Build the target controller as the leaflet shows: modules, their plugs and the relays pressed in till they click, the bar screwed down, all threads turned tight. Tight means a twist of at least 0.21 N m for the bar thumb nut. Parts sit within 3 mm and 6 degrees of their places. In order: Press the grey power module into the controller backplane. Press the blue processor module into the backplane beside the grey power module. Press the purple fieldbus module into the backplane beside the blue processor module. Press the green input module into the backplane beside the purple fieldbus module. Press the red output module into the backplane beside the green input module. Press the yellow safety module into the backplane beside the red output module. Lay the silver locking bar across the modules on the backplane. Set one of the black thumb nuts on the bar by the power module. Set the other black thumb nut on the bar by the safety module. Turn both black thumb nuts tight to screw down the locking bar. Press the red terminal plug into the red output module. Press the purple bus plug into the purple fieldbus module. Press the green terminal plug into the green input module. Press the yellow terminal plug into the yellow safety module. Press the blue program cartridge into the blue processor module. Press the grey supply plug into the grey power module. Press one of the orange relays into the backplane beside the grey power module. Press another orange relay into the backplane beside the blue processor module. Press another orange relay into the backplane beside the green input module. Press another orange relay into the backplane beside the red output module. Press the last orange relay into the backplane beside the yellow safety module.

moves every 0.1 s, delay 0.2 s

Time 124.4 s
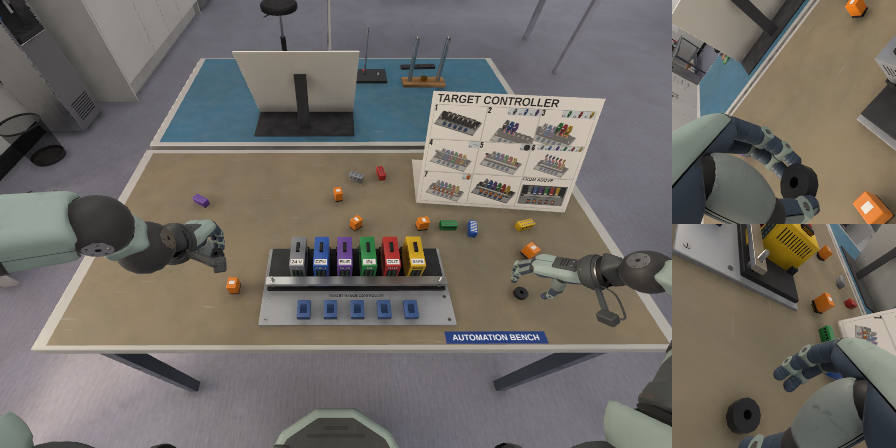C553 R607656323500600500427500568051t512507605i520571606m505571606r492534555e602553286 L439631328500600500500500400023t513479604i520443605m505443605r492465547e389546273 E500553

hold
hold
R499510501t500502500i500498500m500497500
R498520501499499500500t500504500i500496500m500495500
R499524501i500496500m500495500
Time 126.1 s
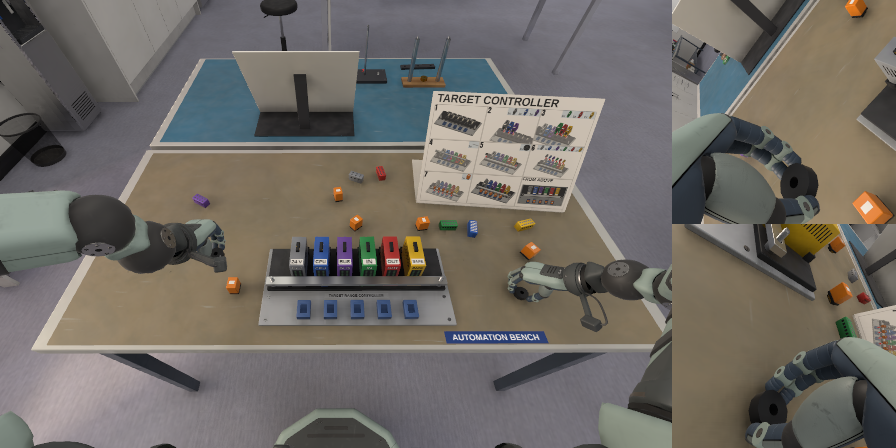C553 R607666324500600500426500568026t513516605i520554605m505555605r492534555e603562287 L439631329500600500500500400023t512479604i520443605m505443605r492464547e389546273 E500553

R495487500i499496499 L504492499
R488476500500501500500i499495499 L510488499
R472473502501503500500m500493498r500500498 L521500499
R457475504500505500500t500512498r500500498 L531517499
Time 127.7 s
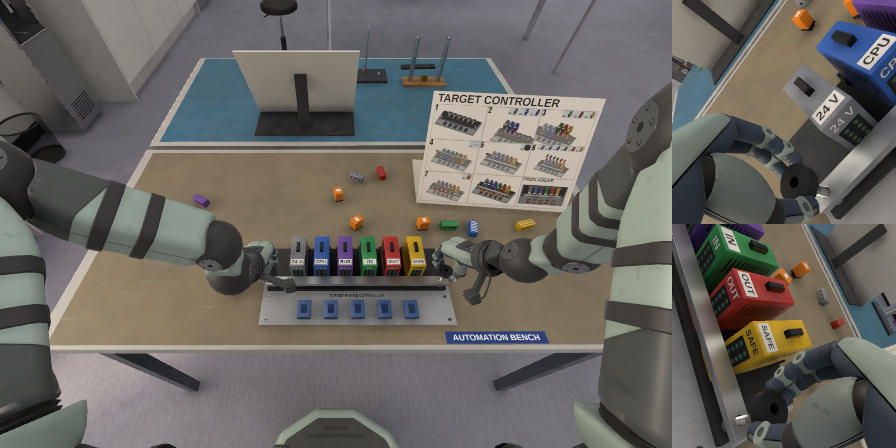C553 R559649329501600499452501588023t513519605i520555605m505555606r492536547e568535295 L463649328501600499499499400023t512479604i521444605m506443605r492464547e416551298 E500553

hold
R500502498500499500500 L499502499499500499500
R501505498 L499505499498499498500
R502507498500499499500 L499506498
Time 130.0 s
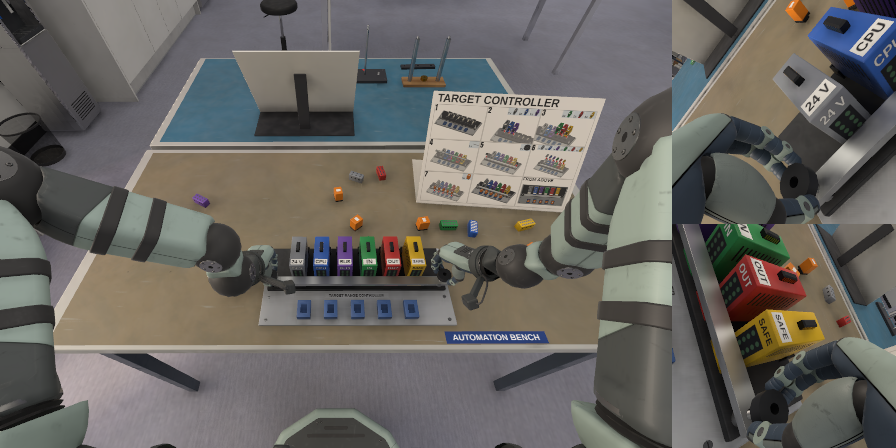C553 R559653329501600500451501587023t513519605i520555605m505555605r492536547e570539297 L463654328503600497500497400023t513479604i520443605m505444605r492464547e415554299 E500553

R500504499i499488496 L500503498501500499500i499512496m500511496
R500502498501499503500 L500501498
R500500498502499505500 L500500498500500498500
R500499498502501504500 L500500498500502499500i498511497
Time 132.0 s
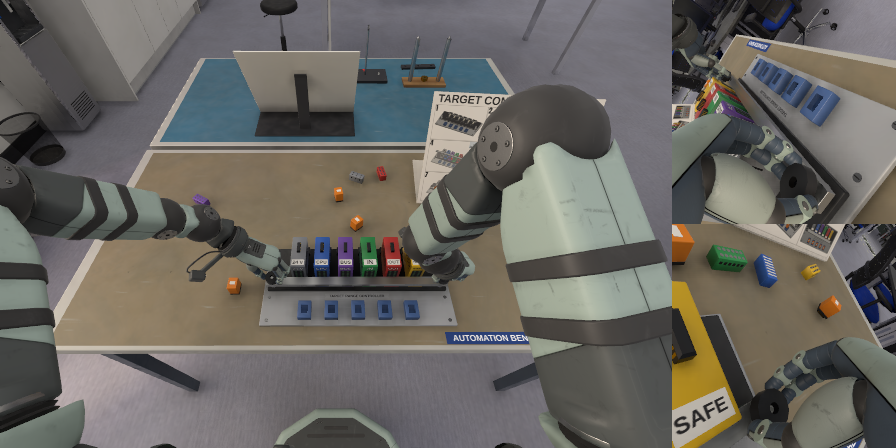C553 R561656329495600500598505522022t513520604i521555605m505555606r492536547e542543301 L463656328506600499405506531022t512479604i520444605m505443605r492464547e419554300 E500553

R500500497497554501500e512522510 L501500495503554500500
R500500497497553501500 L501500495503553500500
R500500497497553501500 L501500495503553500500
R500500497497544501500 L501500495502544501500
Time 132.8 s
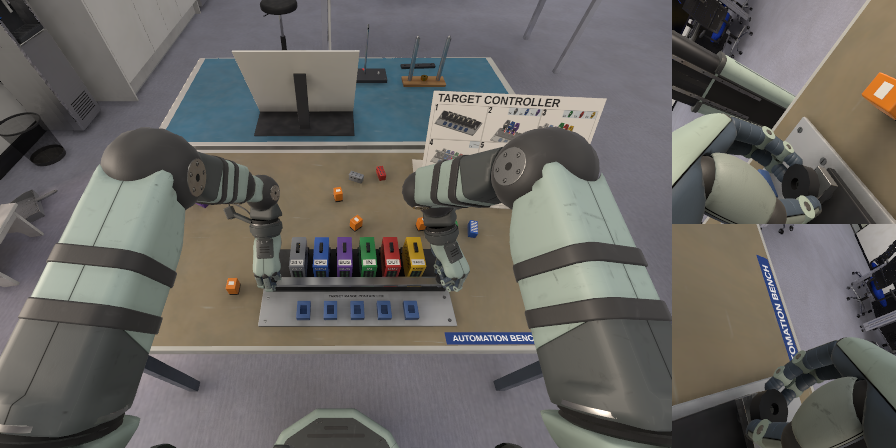C553 R560656328495600499544501410022t514519605i520554605m505554605r492536547e554556306 L462656327506600499508501600023t514480604i520445605m505446605r492464547e456555305 E500553

R500500498
Rt500522493i498490497m500490496 Lt500478494i498509497m500507497
R499499499t500510498i499495499m500495498 L500499497t500490498i499504499m500503499
R498497500501498500500t501500500i500501500m500500501 L499498499500497500500t500501500i501500500m500499500
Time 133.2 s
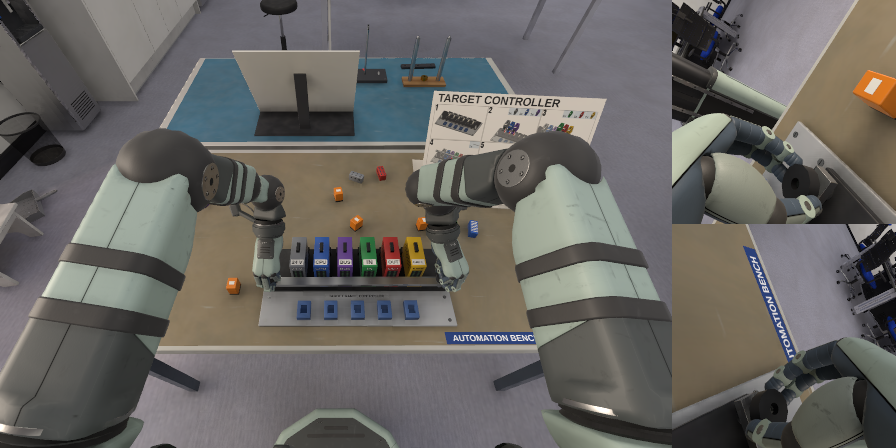C553 R560656328495600499543501410022t514519605i520554605m505554606r492536547e554557306 L463656327506600499509501600023t514481605i520445605m505446605r492464547e457555305 E500553

R499493500501493500500t500499500m500501500 L498493500500493500500i500499500
R501487500501487500500 L496487500500487500500i500499500
R502487500502473500500t499499500i500500499m500500499 L495488499499472500500t500501500m500499500
R502493499503457500500t500498500i500501500m500501499 L495494498497456500500i500498500m500497500r500501501
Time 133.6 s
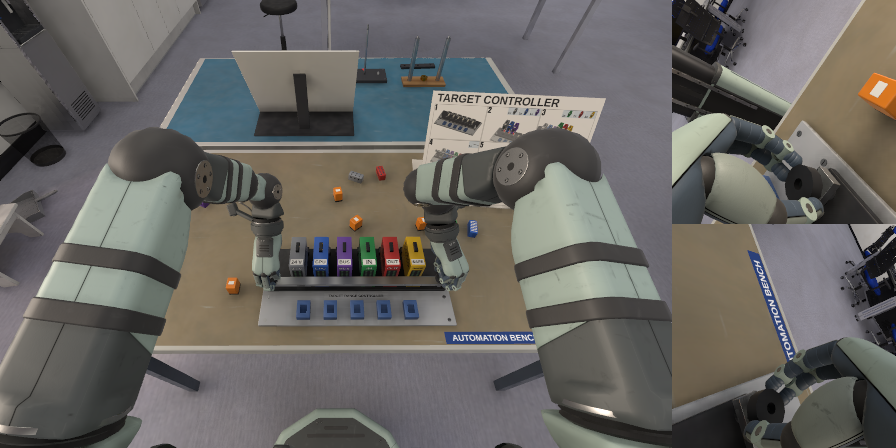C553 R560652328495600500555502416025t514518605i521556605m505556606r492536547e552554306 L462652328506600499496501600026t514482605i520443605m505444605r492464547e453553305 E500553

R501498498503447500500t499496500i500506501m500507500r500499503 L496499499496447500500t499504500i500494500m500493500r500501504
R500499498503445500500t499496500i500508501m500508500r500499504 L496499499497444500500i500493500m500493500r500502505
R501499499503444500500t499498500i499506500r500499505 L498499499497443500500r500502506
R501499498504445500500r500499505 L501499498497444500500r500501504
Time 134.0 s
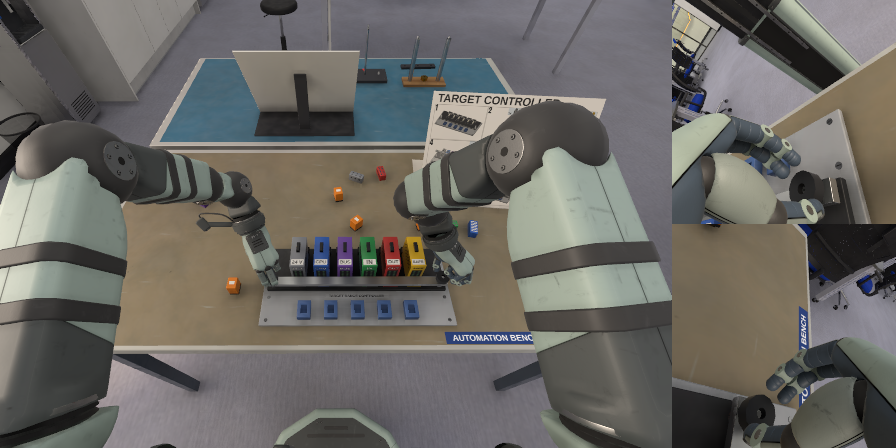C553 R561652328495600499594505467033t514515605i521560606m505561606r492535549e545544301 L461652328506600499435504576034t513485605i520439605m505438605r492465550e431552303 E500553

R501499499504444500500r500499504 L502499498496444500500r500500503
R501500499504445500500i500501500r500499503 L501499499496445500500r500500502
R501500500503444500500 L501499500497444500500
R501500500503444500500e523492498 L501499500497444500500
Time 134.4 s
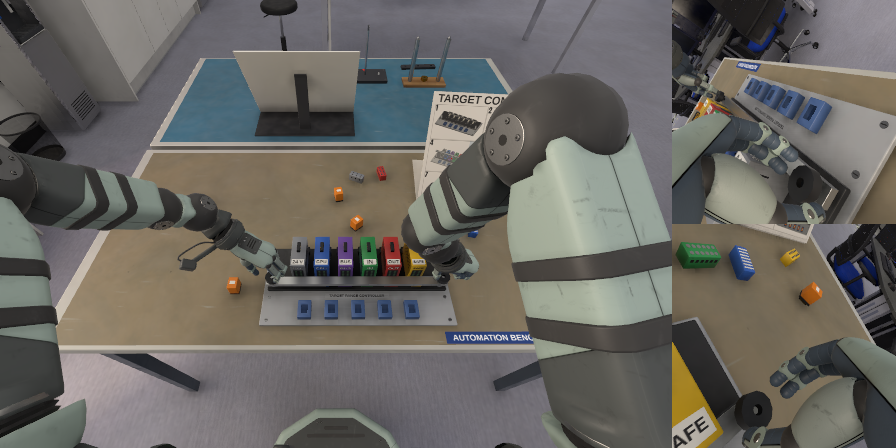C553 R561652328495600499589505545037t513514605i520563605m505564606r492534555e542537298 L461652328506600498400506506037t513486605i520436605m505436605r492466555e411550295 E500553

R501499500504449501500e533493498 L501499499497449500500
R502499499504457501500 L501499499498457500500
R502499500503463500500 L502499500498463500500
R501500501502464500500 L502500500498464500500e505499504
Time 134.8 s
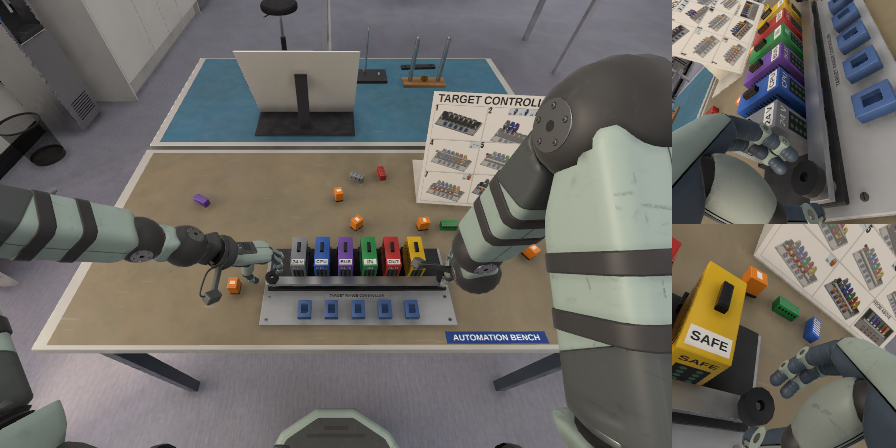C553 R561652328495600499537503593037t513514605i520564605m505564606r492534555e555534297 L461652328506600498421504438037t513486605i520436605m505436605r492466555e403548289 E500553

R501499501502463500500 L501500500498463501500e511499508
R501499500503461500500 L501500499498462501500
R500499499503462500500 L501499499498463500500
R500499499503463500500 L501500499498464500500e543491521
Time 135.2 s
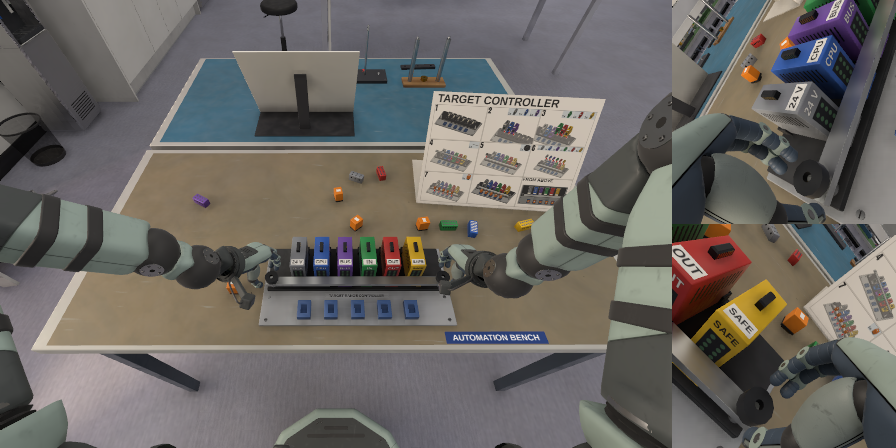C553 R561652329495600499486500599037t513514605i520564605m505564606r492534555e575535294 L461652328506600498463501407037t513486605i520436605m505436605r492466555e407547292 E500553

R500499499502464500500 L501500500498465500500
R500499499502463500500 L501500499497464500500
R499500499502461500500 L500499500497461500500
R500500499502461500500 L499499500498459500500
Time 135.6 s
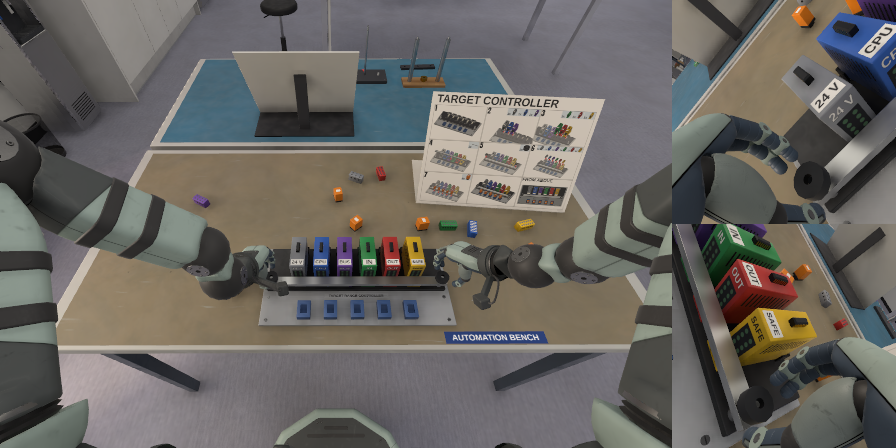C553 R561652329495600499433497574037t513514605i520564605m505564606r492534555e583539292 L461652328506600498519497402037t513486605i520436605m505436605r492466555e427544300 E500553

R499499499503456500500 L499500499498454501500
R499499499503450500500 L499500499497449501500
R498499499503445500500 L500500499496445500500
R498500499503444500500 L500500499496443500500e530509501
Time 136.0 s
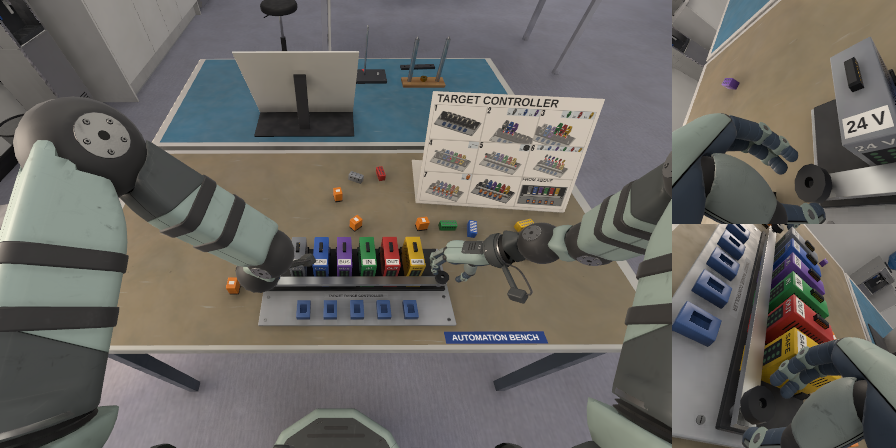C553 R561652329495600500401495516037t513514605i520564605m505564606r492534555e582545296 L461652328506600499576495436037t513486605i520436605m505436605r492466555e447546304 E500553

R497500498503444499500 L499500499496444500500e526511501
R497499497503443499500t499501500m501499500 L500499499497443501500t499499500e523513501
R496501498502453499500t499505500i500496500m501495500 L501503498497453500500t499496500i500504500m500504500
R495507498501468500500t500506500i500495500m500494500 L503508498498468500500t500495500i500505500m500505500e512517503
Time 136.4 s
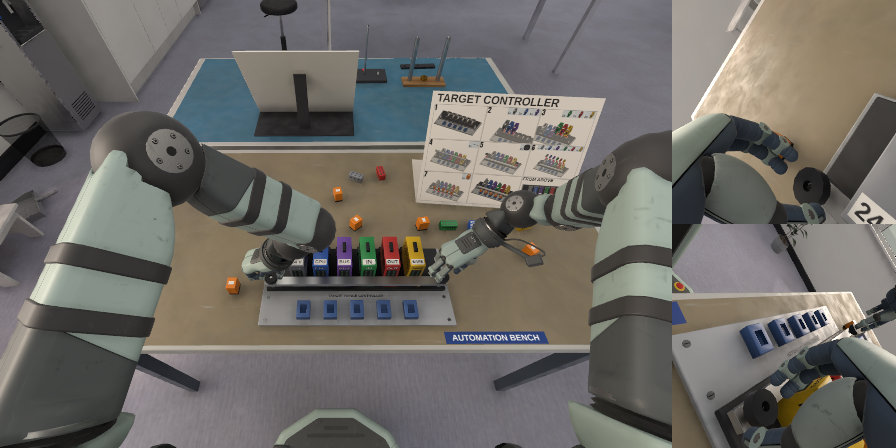C553 R560652329495600500415495448037t513514605i520564605m505564606r492534555e574554302 L461652328506600499600494501037t513486605i520436605m505436605r492466555e457550304 E500553

R496509498500482500500t500506500i500495500m500494500 L502509498498482500500t500495500e509514502
R498507498500491500500t500505500i500495500m500494500 L501506499499491500500t500495500i500505500m500505500
R499503498500498500500t500500499i500495500m500494500 L500504498t500496500i499500500m500505500
R499501498500504500500i500495500m500499499 L500502498501503500500t500495500m501500500
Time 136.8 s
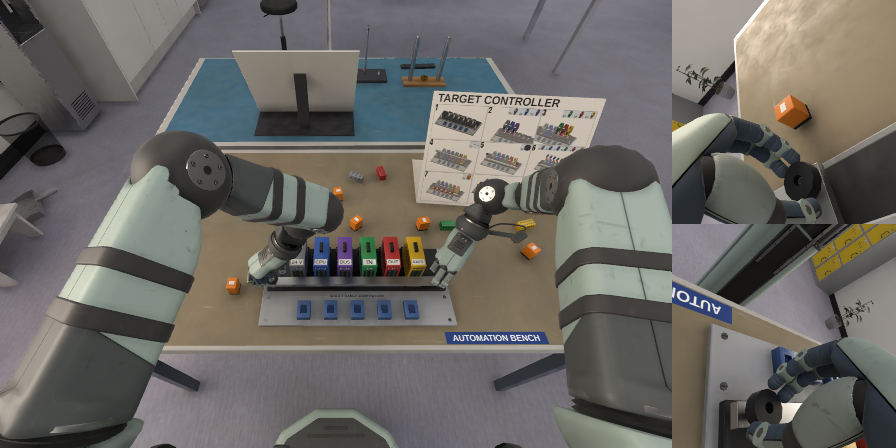C553 R559655329494600499436496423026t513519605i520558605m505557606r492534555e569560305 L462655328506600499594495534026t513480605i520440605m505442605r492466555e461556305 E500553

R499501498499520500500t500507498i500498499m500497498 L500501499501519500500t500499500i500502500m500501500
R500501499498540499500t501518496i499496498m500494497r500501498 L500500500503540500500t501490497i500507498m500504498r500500499
R500500499498553500500t503525493i499492497m499489496r500500497 L500499499504554499500t501483494i499512497m500509496r500500497
R499499498497557500500t503521495m499490497 L500499498504557499500t502478493i498513497m500512496
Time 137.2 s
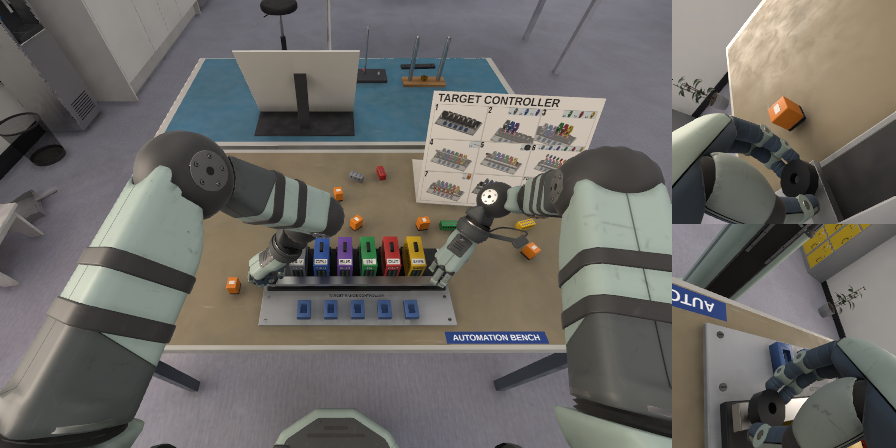C553 R559655328495600499417495444024t512520604i520556605m506556605r492534555e573558304 L463655328505600499600495507025t513478605i520440605m505442605r492466555e462553304 E500553

R499499498497558500500t504522494i498490498m499488496r500500498 L500499499504557499500t501480493m500512496
R499499499497558500500t504523492i498490497r500500498 L501499499504558500500r500500498
R499499499497555500500m500488495r500500498 L501499499504555499500r500500498
R499499499497549501500r500500498 L501499499503550499500r500500498
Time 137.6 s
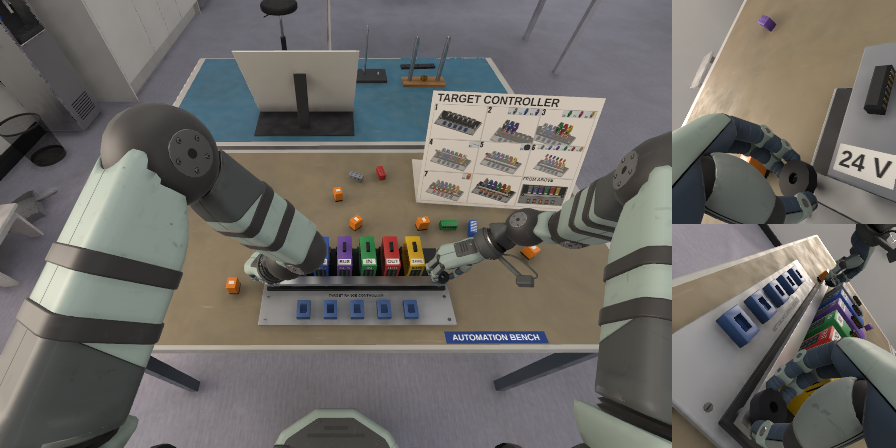C553 R559655329495600500403495522022t511521604i520556605m505556605r492534552e581548298 L462656328505600499573495432023t513476604i520440606m505442605r492466552e460544301 E500553

R499499499498545500500 L501499499503545499500i499514496r500500498
R499499498498541500500t504523493r500500498 L501499499503542499500
R499499498498536500500 L501498499503537499500r500499498e444499498
R499500498498534500500 L501498499503535499500
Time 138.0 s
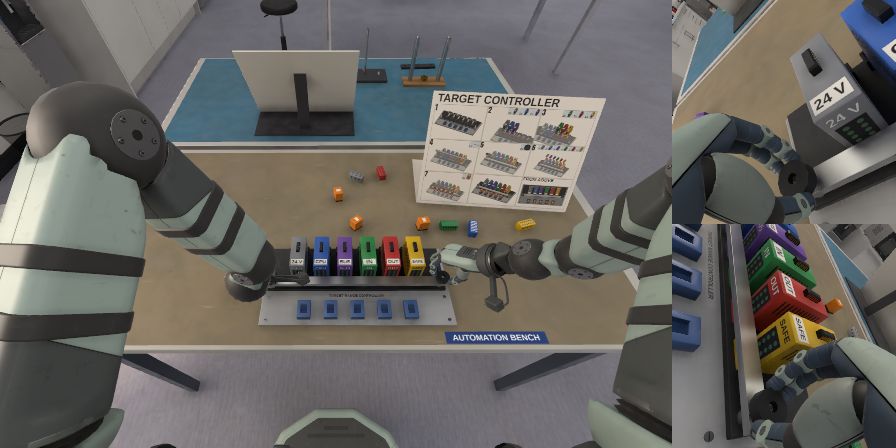C553 R560655329495600499437497578022t512521604i520556605m505556605r492534550e584542294 L462656328505600498516497401022t511476604i521441605m505442605r492466550e446540300 E500553

R499500498498536500500r500501499 L501498499503537499500
R499500498498537500500e479493505 L501498499503538499500t504481494i498512497m500512495r500499499
R499500498497538500500 L501498499503539499500
R499500497497538500500 L501497499503539499500
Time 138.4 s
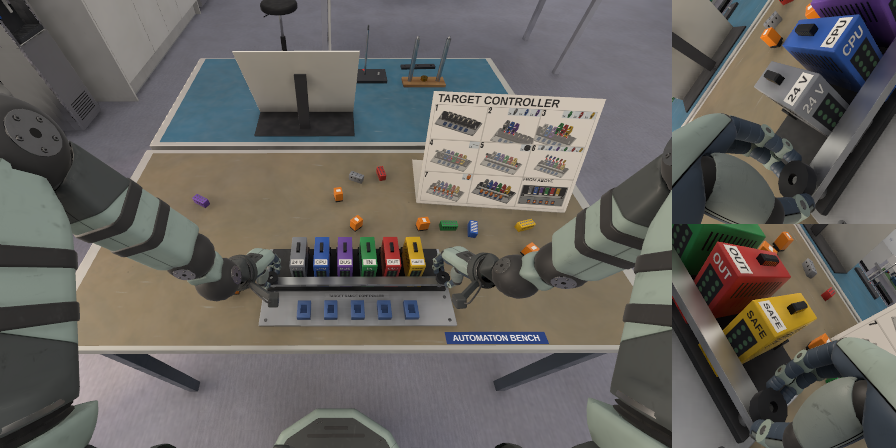C553 R560655329495600499490500600022t511521604i520556605m505557605r492535548e578539294 L462656327505600498459501409022t511477604i521442605m505442605r492465548e425542298 E500553

R499500497498536500500t505523493r500501499 L501497499503537499500
R498500498498536500500 L501498499503537499500
R499501498497539500500 L502498498503539499500
R499501498497545500500 L502497498503545500500
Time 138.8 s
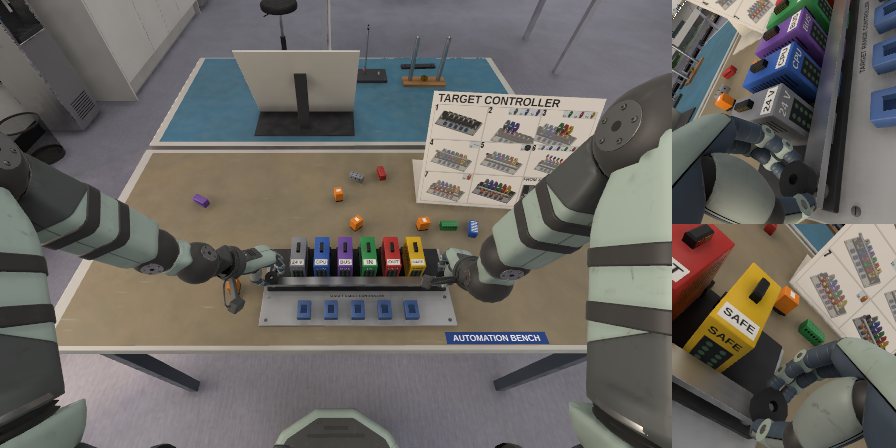C553 R560655328495600500535502594022t512522605i520557605m505557605r492536547e560537298 L462656328506600498422503437022t512477604i521442606m505442605r492464548e418545296 E500553

R498500498497550500500 L501498498503550500500t504480493r500499499
R498501498497555500500 L501498498504554500500
R499501498497557501500 L501498497504556499500
R499501498496558501500 L501498497503558500500
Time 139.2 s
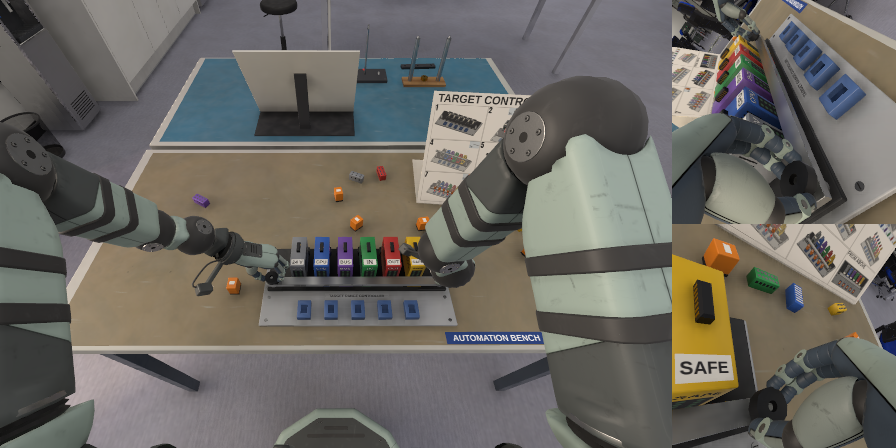C553 R560655328495600500586504550022t513521605i520557605m505556605r492536547e545540300 L462656328505600499400505500022t512477604i521442606m505442605r492464547e424549300 E500553

R499501499496558501500 L501498497503558500500
R499500499496558501500 L501498496503557500500
R499500499497558501500 L500499496503557500500
R499501499497558501500 L500499496503558501500
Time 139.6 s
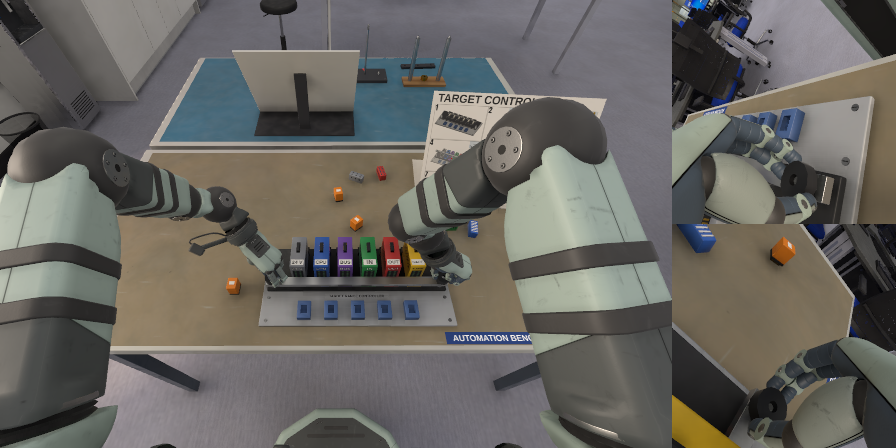C553 R560655328495600500592504460022t513521605i520556605m505556605r492536547e547547303 L463656328507600500441504581022t512477604i521442606m504443605r492464547e437556305 E500553

R499500499497553501500 L500498497503553501500
R499500499498540501500 L500499497502539501500
R499500499499525501500 L499499497501524501500
R499500499499512500500
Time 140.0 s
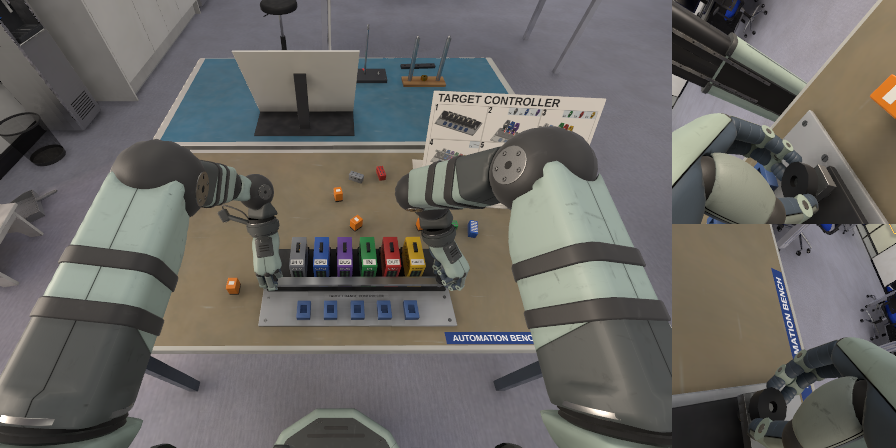C553 R559655328495600500552502415022t513521605i520556605m505556605r492536547e553556306 L462656328506600499499501600022t513478604i521443605m505444605r492464547e456560306 E500553

L498498497500503501500t503478493i498510497m500508497
hold
hold
R499500499500499501500t502516496i499493499m500493498 L499498498500498500500t502485496i499507498m500505498
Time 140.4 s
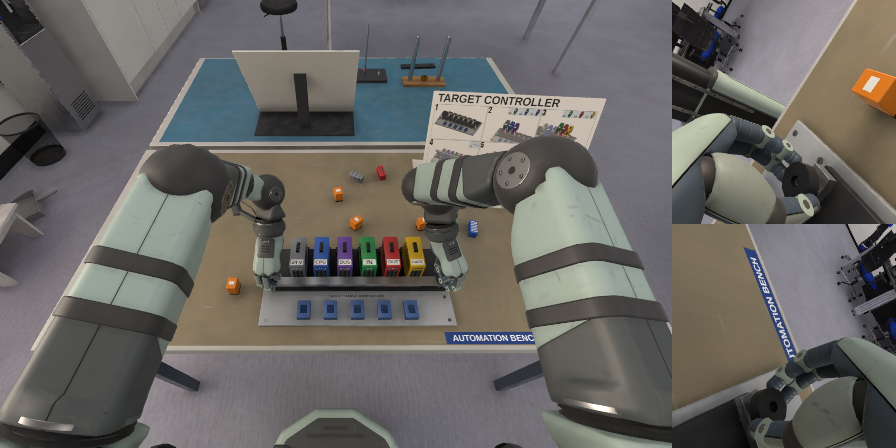C553 R560655328496600499543501410022t513521605i520556605m505556605r492536547e555558306 L463656328506600499509501600022t513479604i520443605m504444605r492464547e459560306 E500553

R499498499501497501500t500504500i500498500m500498500 L498497498500496500500t500496499i500502499m500501499
R501493498501492501500t500499500i500501500m500501500 L496491498500491501500t500501500i500499500m500499500
R502488498501484501500 L495486498500483501500
R502489499502468500500t500500499m500501499 L495489498499467501500t501500500i500498500m500499500
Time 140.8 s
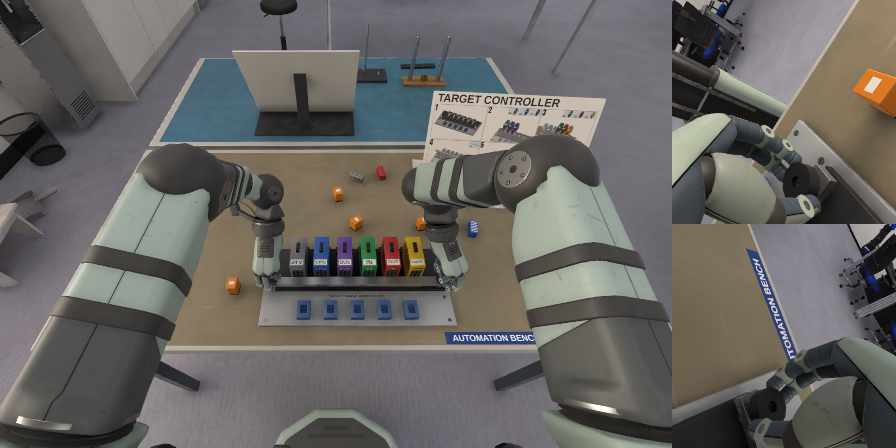C553 R560654328495600500550502413026t513519605i520557605m505558606r492536547e554557306 L462654328506600498502501600025t513481605i520443605m504443605r492464547e457559306 E500553

R501494498503453500500t500499500i500502500m500502500r500500501 L496496498497452500500t500502500i500497500m500497500r500501502
R500498498503445500500t500495500i500506500m500505500r500499504 L496500499496444500500t500505500i500494500m501493500r500502505
R500499499503445500500t500494500i500507500m500506500 L497500499497444500500t499505500r500502505
R501500499503444500500i500505500r500499505 L500499499497444500500r500502505
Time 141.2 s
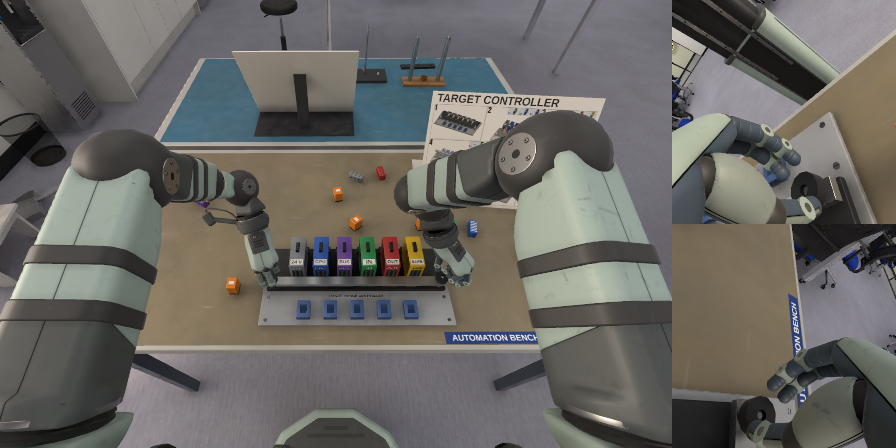C553 R561652328495600499593505463031t513517605i520561605m505561605r492535549e550547303 L461652328506600498439505579032t513483605i520438605m505439605r492465550e441555306 E500553

R501500498503444500500t500498499i500502500r500499504 L502498498497444500500r500501504
R501499498504444500500r500499504 L501499498497444500500
R500499499504445500500 L501499499497444500500r500500502e470485484
R500499500504445501500 L501499500497444500500
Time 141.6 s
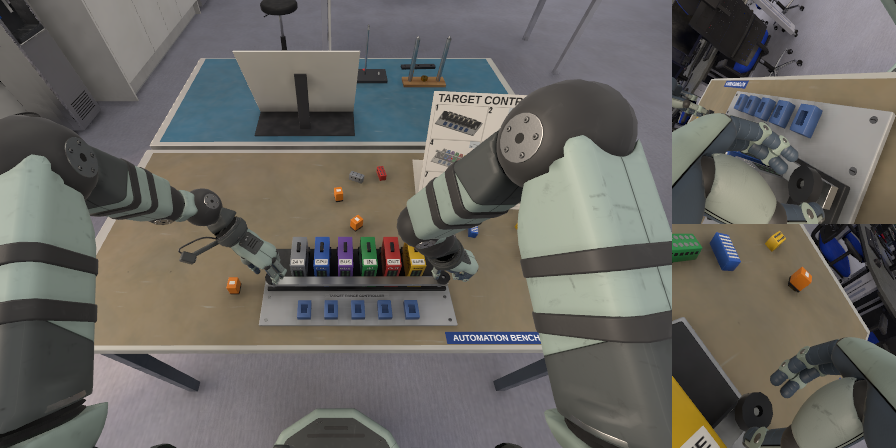C553 R561652328495600499591505542037t513514604i520564605m505564605r492534554e546539299 L461652328506600499401506510037t513485605i520436605m505436605r492467555e426547301 E500553

R501499500503446501500 L501499500497446500500
R502499500503452500500e541493495 L501499499497452500500
R502500500503460500500 L502499499498460500500
R501500500503462500500 L501499500498463500500
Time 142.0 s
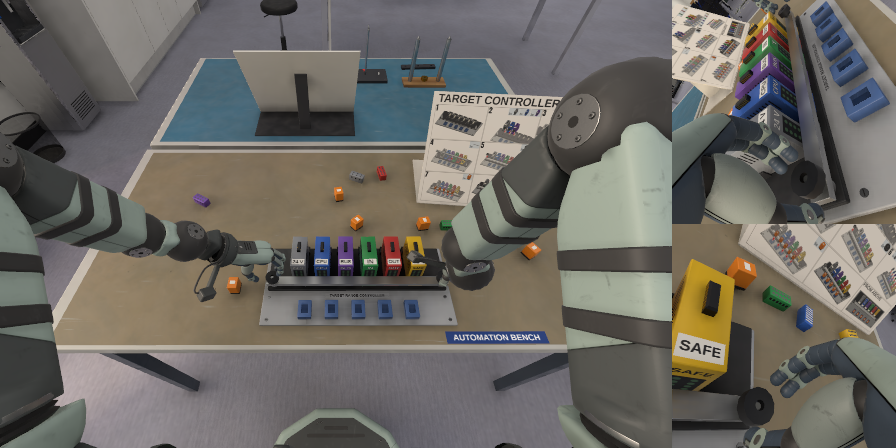C553 R561652328495600499540503591037t513514604i520564605m505564605r492534555e558534297 L461652328506600498420504441037t513486605i520436605m505436605r492466555e418542295 E500553

R501499500503463500500 L500500500498463500500
R501499500503463500500 L501500500498463500500e517494504
R500499500503462500500 L501500499497463501500
R500499500503462500500 L501500499497463500500
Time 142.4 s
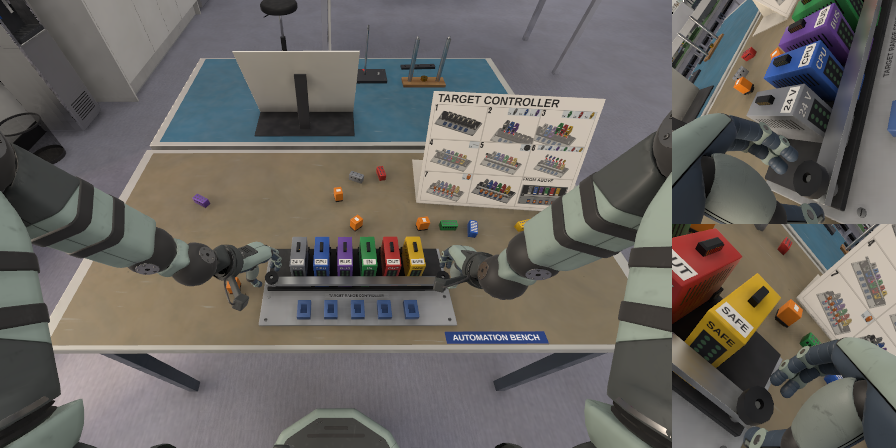C553 R561652328495600499489500599037t513514604i520564605m505564605r492534555e578535292 L461652328506600498461501408037t513486605i520436605m505436605r492466555e422539296 E500553

R500499500502463500500 L501499499498464500500
R500499499502464500500 L501500499498465500500
R499499499502462500500 L500500499498462500500e549503506
R499499499502460500500 L499500500498460500500e537509506
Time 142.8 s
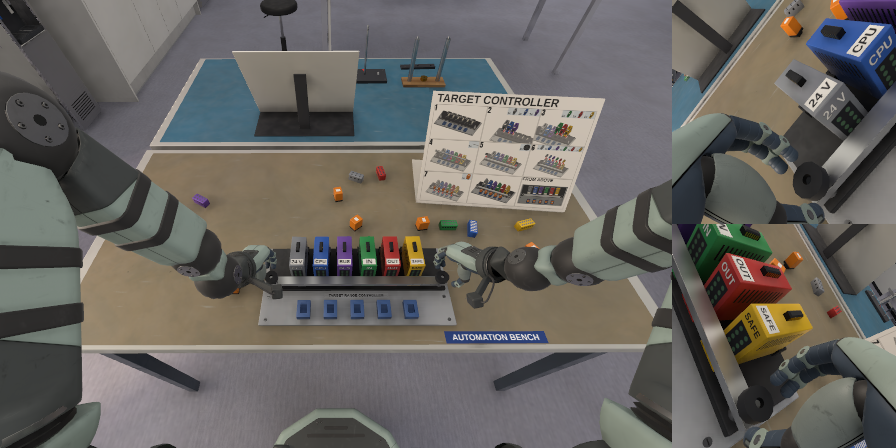C553 R561652329495600499446498584037t513514604i520564605m505564605r492534555e588539290 L461652328506600498504498400037t513486605i520436605m505436605r492466555e440536298 E500553

R499499499502457500500 L499499500497456501500
R498499499503453500500 L498500500497452501500
R498500499503448500500 L499500499497447501500
R498500498503445500500 L499499499497444500500
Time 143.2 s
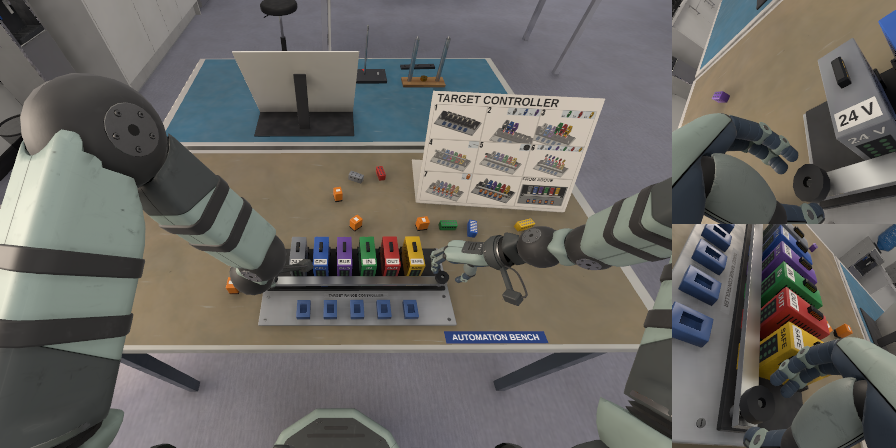C553 R561652329495600500404495528037t513514604i520564605m505564605r492534555e587544293 L461652328506600499568495427037t513486605i520436605m505436605r492466555e456540300 E500553

R497499498503444500500 L499499500496443500500
R497499498503444499500 L499500499496443500500
R497500498502446499500t500501500i500499500m500499500 L500501498496446500500t500498500i500502500m500501500
R496504498501460500500t500504500i500496500m500496500 L502505498497460500500t500495500i500505500m500505500
